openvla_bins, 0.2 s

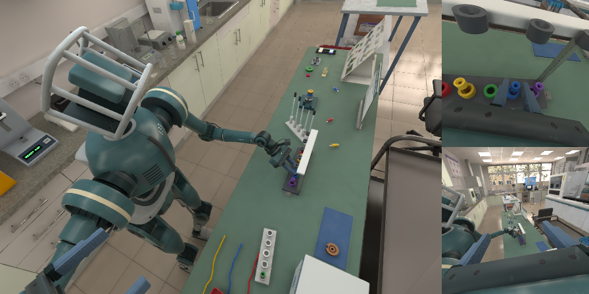R -150 163 310, 63 -57 53, 76 30 -58, 110. L 344 107 1000, 72 69 5, -60 66 -46, 27. Base. Camera 924, -12 -65 -75

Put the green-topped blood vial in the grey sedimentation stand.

128 128 128 128 128 128 255 109 120 123 127 131 131 62 128 128 128
